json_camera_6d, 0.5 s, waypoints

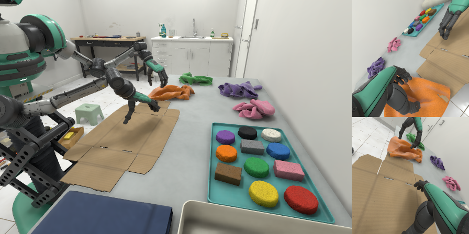R -153 -1 779, 0 88 47, 62 -37 69, 96, tips 15 -31 112, 21 124 112, 4 124 114, -13 125 109, -29 119 90. L -111 -185 1029, 0 88 48, -88 -23 42, 62, tips 15 -9 124, 20 -85 126, 4 -86 125, -12 -86 122, -27 -88 109. Base. Camera 1228, 0 -88 -47
{"right": {"position": [-0.153, -0.001, 0.779], "rotation": [-0.784, -0.290, 0.548, 0.620, -0.367, 0.693], "gripper": 0.096, "thumb": [0.015, -0.031, 0.112], "index": [0.021, 0.124, 0.112], "middle": [0.004, 0.124, 0.114], "ring": [-0.013, 0.125, 0.109], "little": [-0.029, 0.119, 0.090]}, "left": {"position": [-0.111, -0.185, 1.029], "rotation": [-0.481, 0.416, -0.772, -0.877, -0.233, 0.421], "gripper": 0.062, "thumb": [0.015, -0.009, 0.124], "index": [0.020, -0.085, 0.126], "middle": [0.004, -0.086, 0.125], "ring": [-0.012, -0.086, 0.122], "little": [-0.027, -0.088, 0.109]}, "base": [0.000, 0.000, 0.000]}

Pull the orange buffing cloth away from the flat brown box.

{"right": {"position": [-0.150, 0.039, 0.811], "rotation": [-0.806, -0.273, 0.526, 0.592, -0.385, 0.708], "gripper": 0.096, "thumb": [0.015, -0.031, 0.112], "index": [0.021, 0.124, 0.112], "middle": [0.004, 0.123, 0.114], "ring": [-0.013, 0.125, 0.110], "little": [-0.030, 0.120, 0.089]}, "left": {"position": [-0.112, -0.186, 1.028], "rotation": [-0.481, 0.416, -0.772, -0.877, -0.232, 0.421], "gripper": 0.062, "thumb": [0.015, -0.008, 0.124], "index": [0.020, -0.085, 0.125], "middle": [0.004, -0.086, 0.125], "ring": [-0.012, -0.086, 0.122], "little": [-0.027, -0.088, 0.109]}, "base": [0.000, 0.000, 0.000]}
